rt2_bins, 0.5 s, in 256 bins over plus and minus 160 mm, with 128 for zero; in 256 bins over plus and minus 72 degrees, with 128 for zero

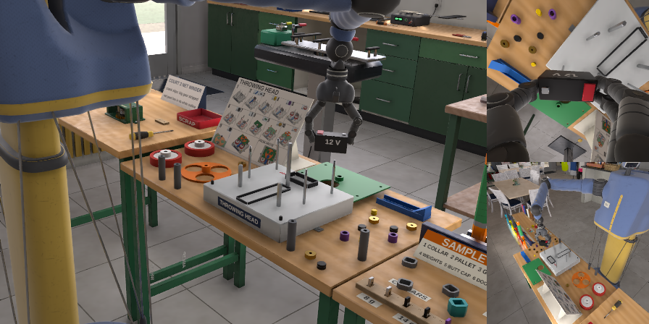R 659 -365 1007, -1 0 -100, -68 73 0, 91, tips 0 -58 177, 15 55 178, -15 55 178. Base. Camera -515 -1518 1548, 55 75 -36, 81 -58 3

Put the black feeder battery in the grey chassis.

0 122 196 86 128 128 74 127 128 128 128 128 128 128 128 128 128 128 128 128
